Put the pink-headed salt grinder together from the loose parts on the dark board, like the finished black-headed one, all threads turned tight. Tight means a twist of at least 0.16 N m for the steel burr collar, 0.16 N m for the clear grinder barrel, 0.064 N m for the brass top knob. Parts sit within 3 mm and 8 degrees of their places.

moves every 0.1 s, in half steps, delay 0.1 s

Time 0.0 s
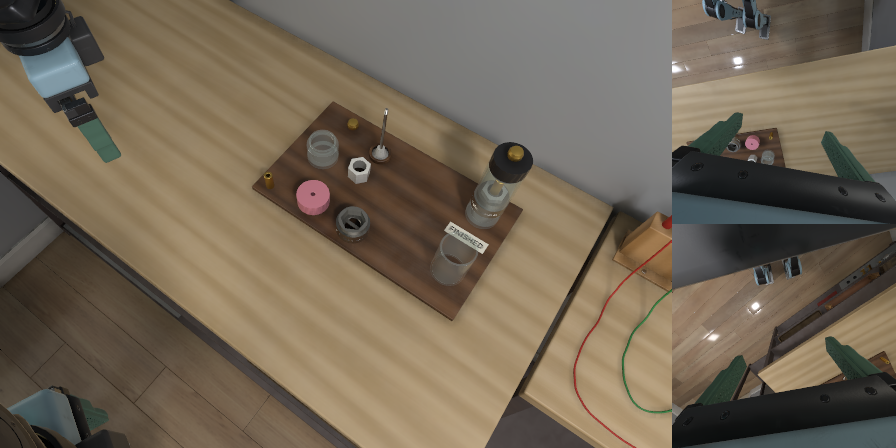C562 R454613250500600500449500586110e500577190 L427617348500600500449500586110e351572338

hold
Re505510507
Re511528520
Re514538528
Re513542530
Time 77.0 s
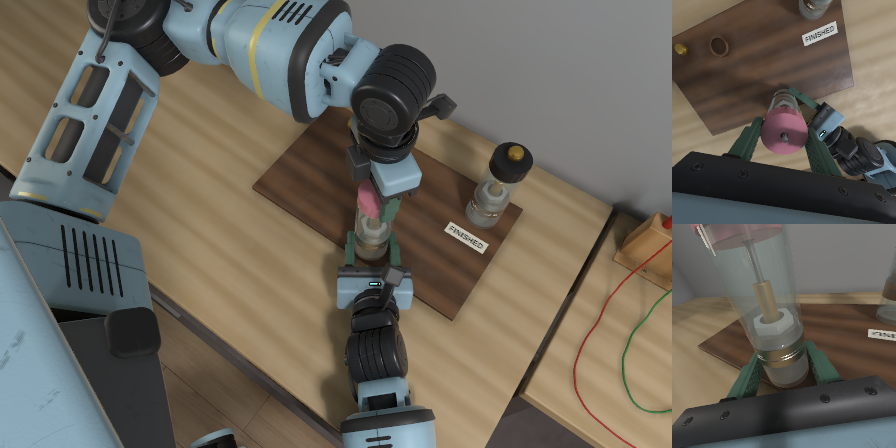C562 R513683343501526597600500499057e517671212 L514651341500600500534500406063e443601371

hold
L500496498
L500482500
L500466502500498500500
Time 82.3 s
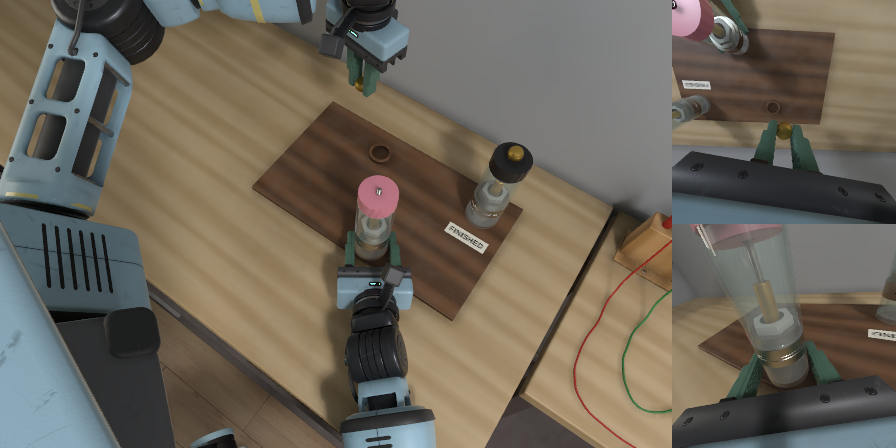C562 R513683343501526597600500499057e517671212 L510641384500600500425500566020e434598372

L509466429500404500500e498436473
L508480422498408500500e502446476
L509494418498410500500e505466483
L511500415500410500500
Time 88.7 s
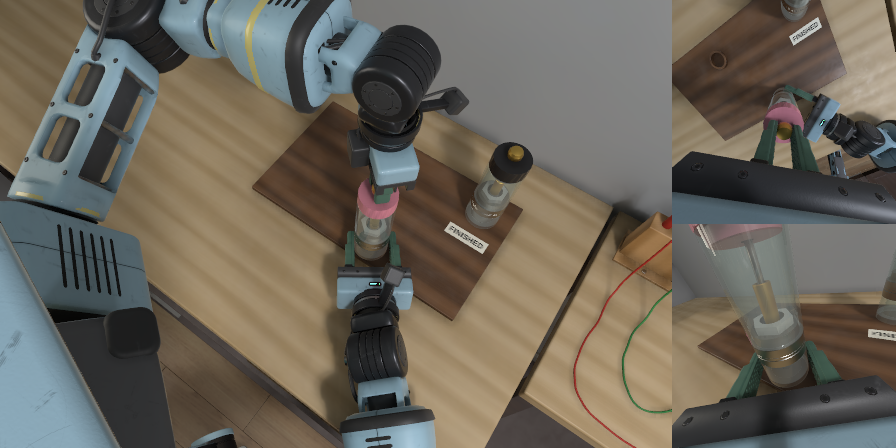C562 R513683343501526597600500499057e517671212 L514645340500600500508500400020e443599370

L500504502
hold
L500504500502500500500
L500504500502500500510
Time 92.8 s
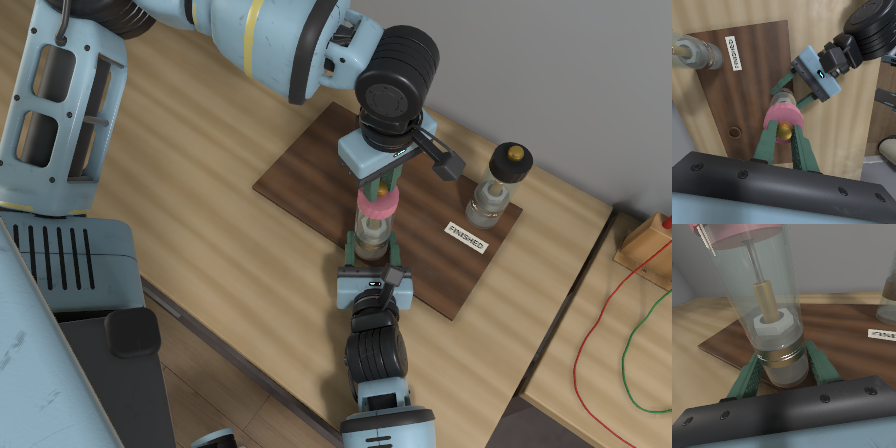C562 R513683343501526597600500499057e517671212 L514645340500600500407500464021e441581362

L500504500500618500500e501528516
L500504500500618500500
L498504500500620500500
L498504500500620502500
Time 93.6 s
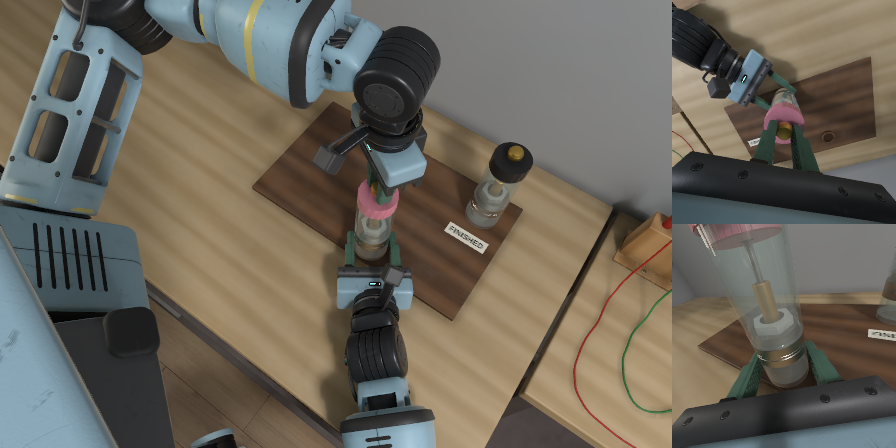C562 R513683343501526597600500499057e517671212 L514645340500600500473500596020e442589367

L500504500500620502500e503518507
L500502500500620500500
L500502500500618500500
L498502500500618500500e503518507
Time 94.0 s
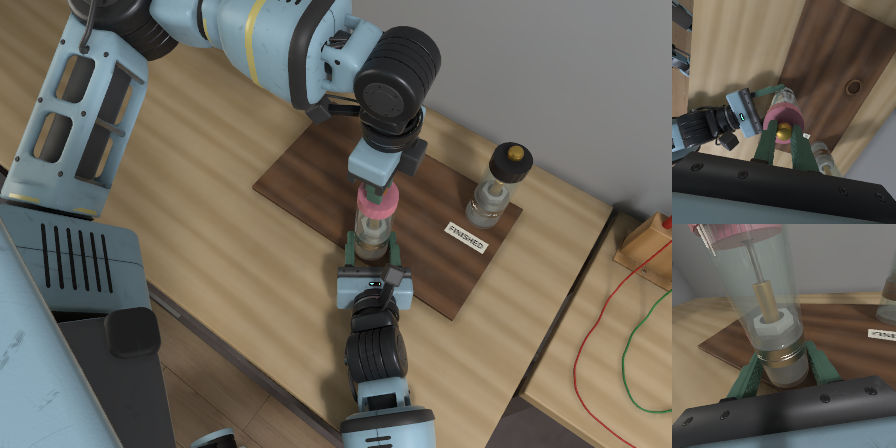C562 R513683343501526597600500499057e517671212 L514645340500600500558500581020e442592368

L500502500500620500500
L500502500500620500500
L500502500500620500500
L500502500500620500500e503516505
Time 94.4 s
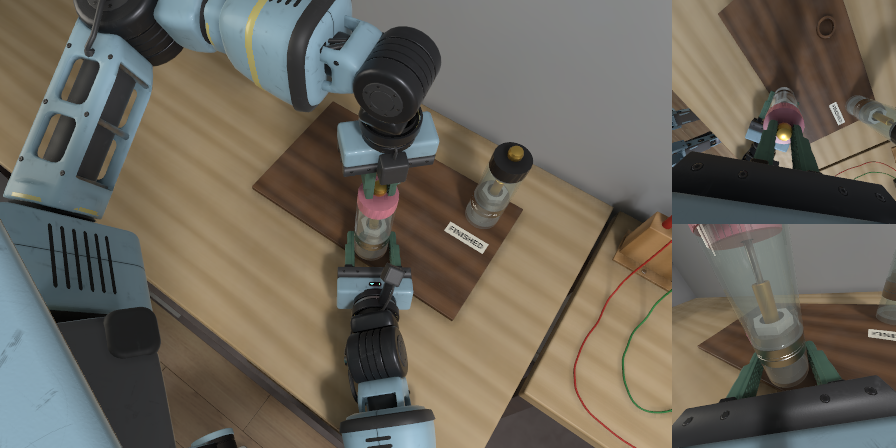C562 R513683343501526597600500499057e517671212 L514645340500600500600500506020e443595369

L500502500500618500500
L500502500500618500500
L500502500500620500500e501512504
L500502500500620500500
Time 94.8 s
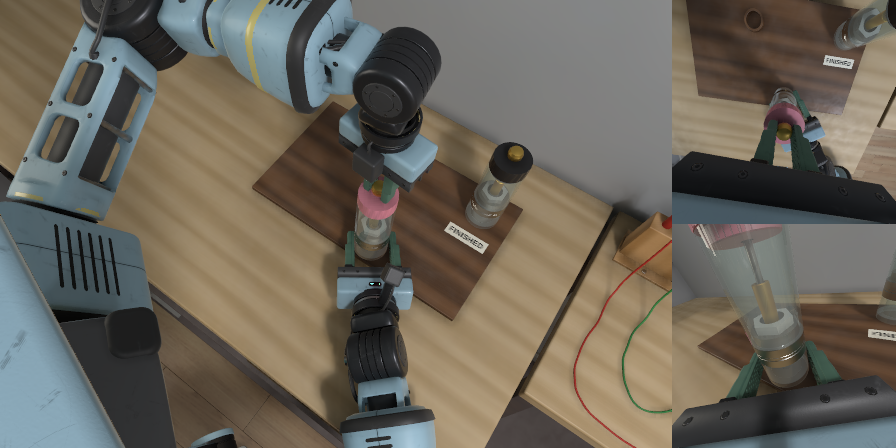C562 R513683343501526597600500499057e517671212 L514645340500600500567500426020e443597369

L500502500500620500500
L500502500500612500500e501516504
L500502500500568500500
L500502500500524500500
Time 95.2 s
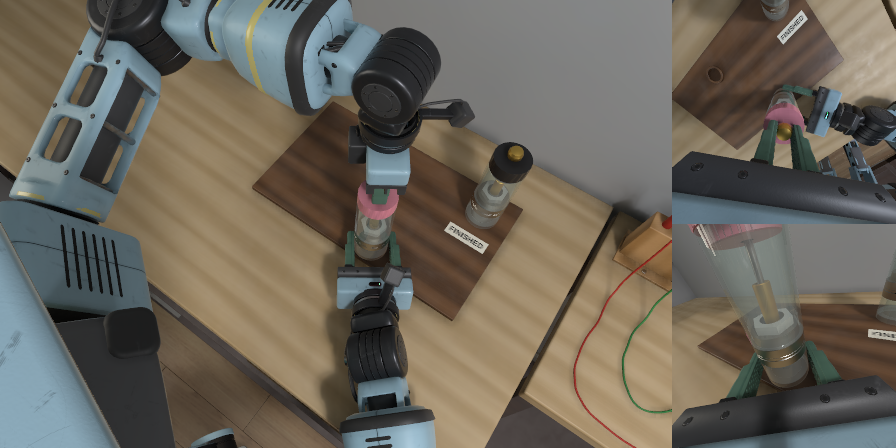C562 R513683343501526597600500499057e517671212 L514646340500600500492500400020e444600370

hold
hold
L500500500500500500510
L500498500500492500509
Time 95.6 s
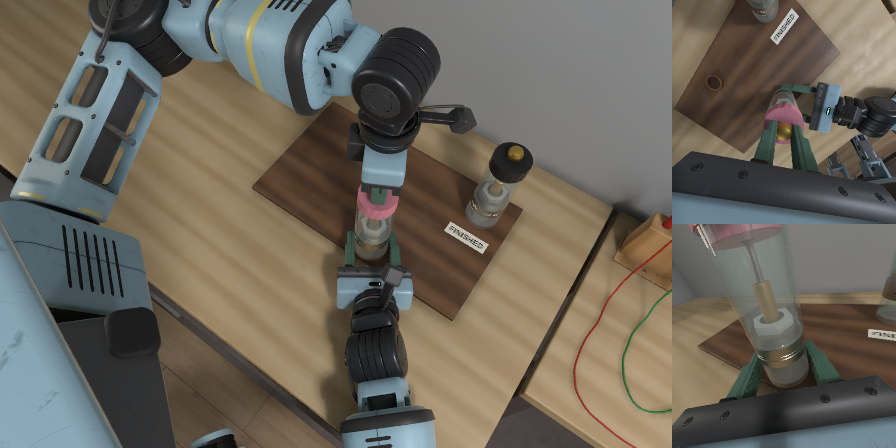C562 R513683343501526597600500499057e517671212 L514646340500600500487500401027e444600370

L500498500500450500500
L500498500500406500500
L502500500500386500500
L500500500500382500500e498492498
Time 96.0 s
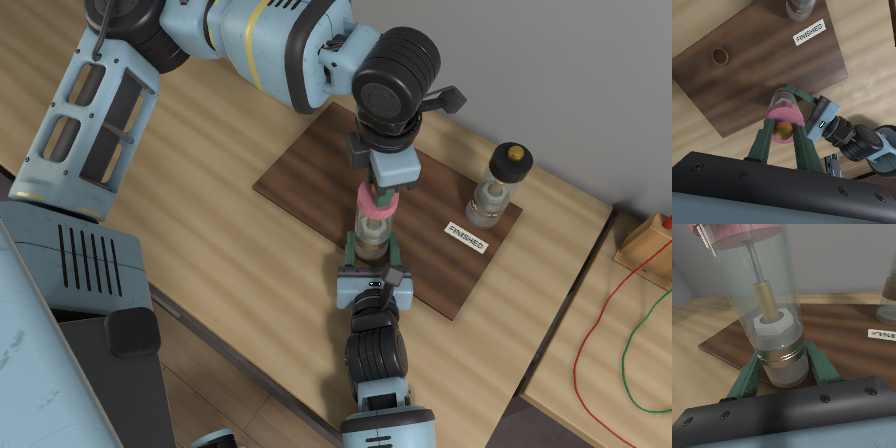C562 R513683343501526597600500499057e517671212 L514645340500600500533500406029e443599370

L500500500500380500500
L500500500500380500500
L500498500500382500500e498490498
L500498500500380500500
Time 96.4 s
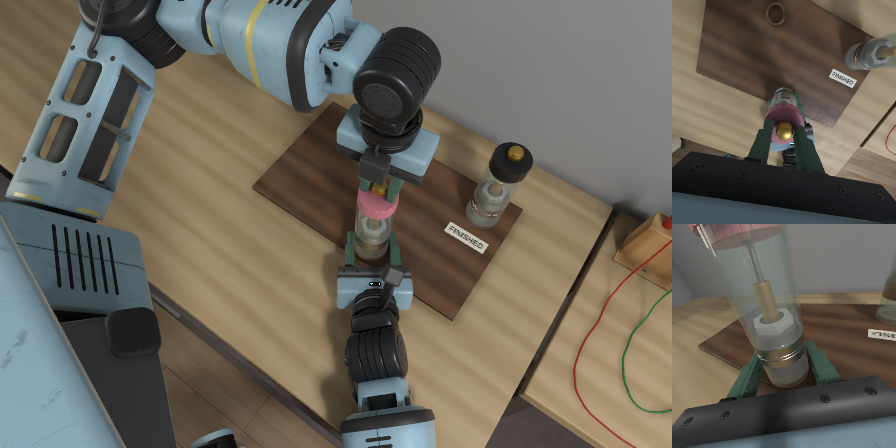C562 R513683343501526597600500499057e517671212 L514645340500600500594500467029e443596369

L500502502500382500500
L500502500500382500500e499490496
L500500500500382500500
L500500500500380500500
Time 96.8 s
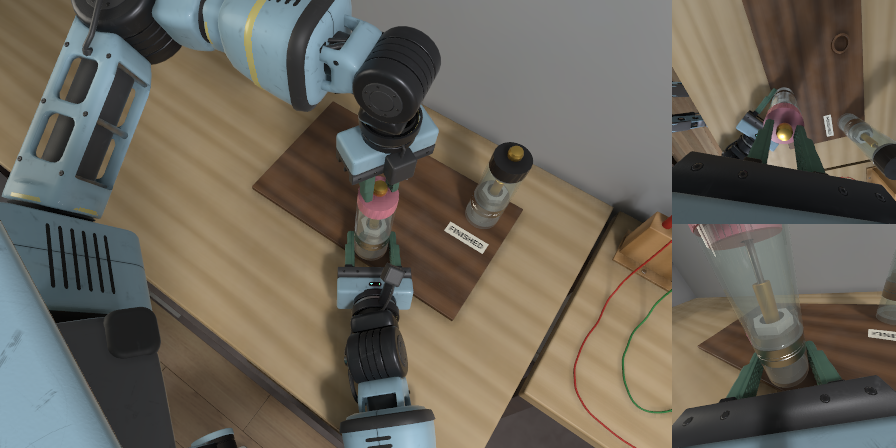C562 R513683343501526597600500499057e517671212 L514646340500600500579500561029e443593368

L500498500500380500500e499488496
L500500500500382500500
L500500500500382500500
L500500500500382500500
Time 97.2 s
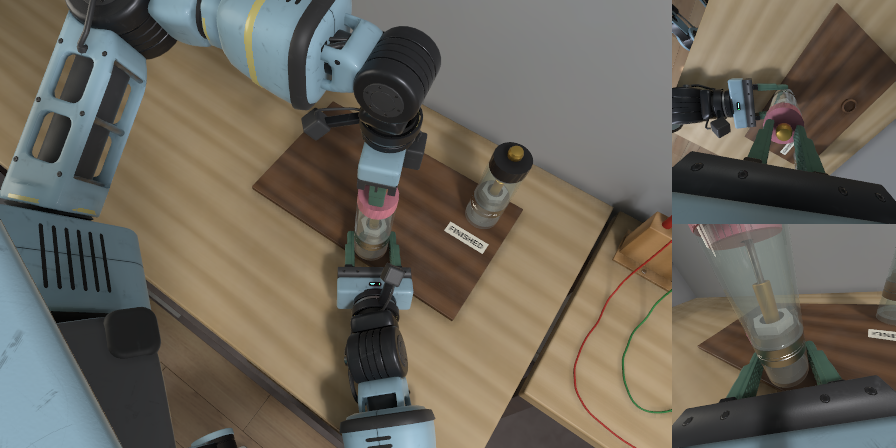C562 R513683343501526597600500499057e517671212 L514645341500600500512500599029e442591367

L500500500500382500500e499490496
L500500500500380500500
L500500500500382500500
L500500500500382500500
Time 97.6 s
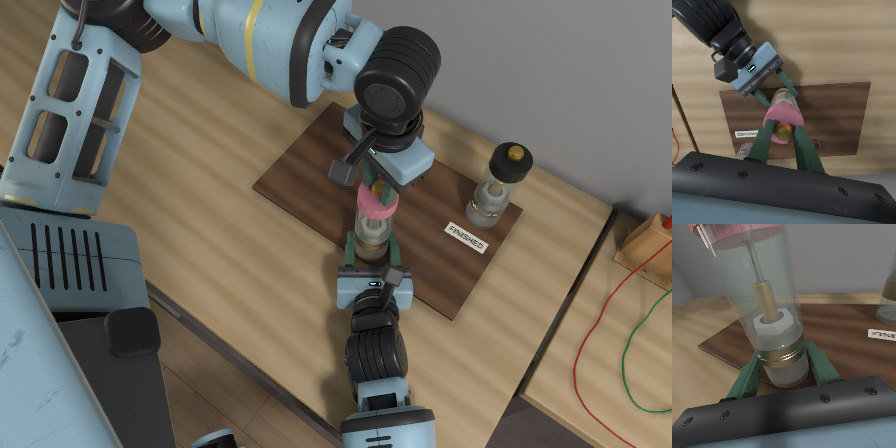C562 R513683343501526597600500499057e517671212 L514645340500600500431500572029e442588366

L500500500500382500500e499484492
L500500500500380500500
L500500500500380500500
L500500500500382500500
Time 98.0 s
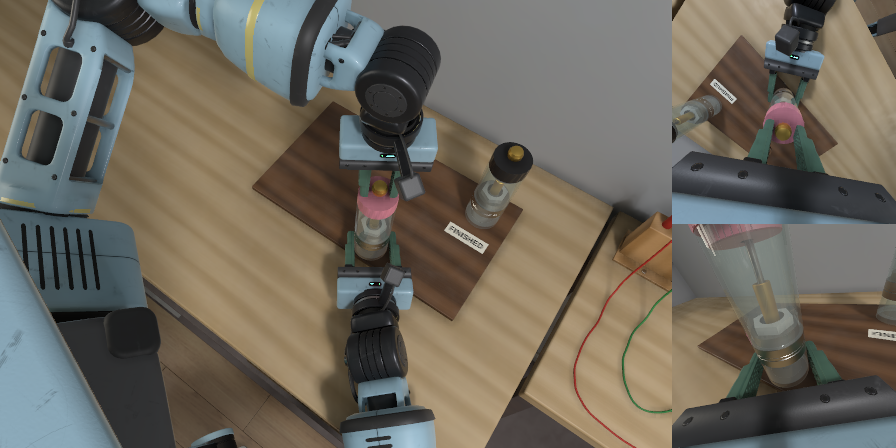C562 R513683343501526597600500499057e517671212 L514645340500600500400500492029e441583364

L500500500500380500500e498480488
L500500500500390500471
L500500500500430500500
hold
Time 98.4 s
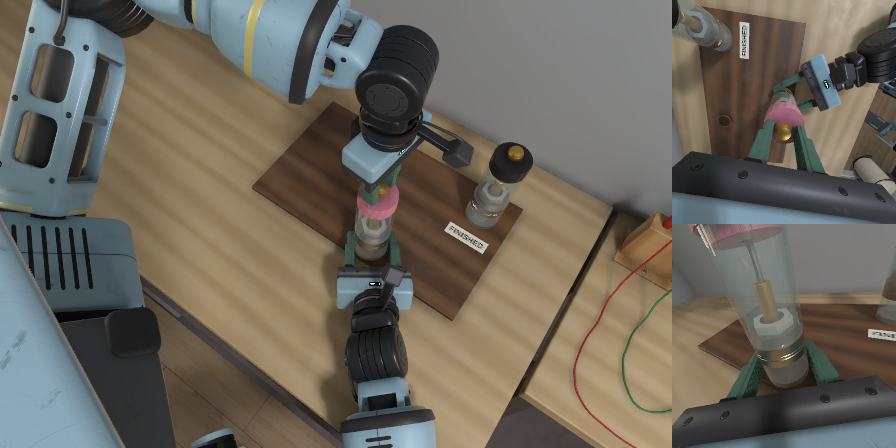C562 R513683343501526597600500499057e517671212 L514645340500600500438500421022e441579361

hold
hold
hold
L500502500500550500500
L500504500500598500500
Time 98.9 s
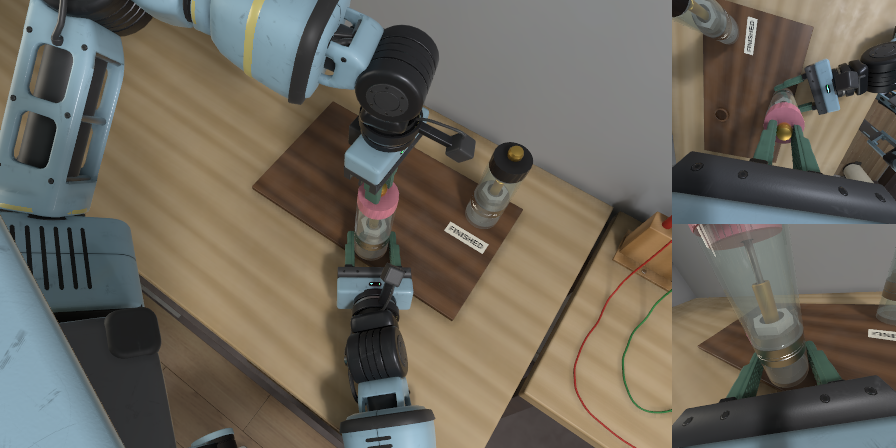C562 R513683343501526597600500499057e517671212 L514645340500600500438500422021e441578360

L500504500500616500500
L500504500500620500500e501528516
L500504500500620500500
L500504502500620500500
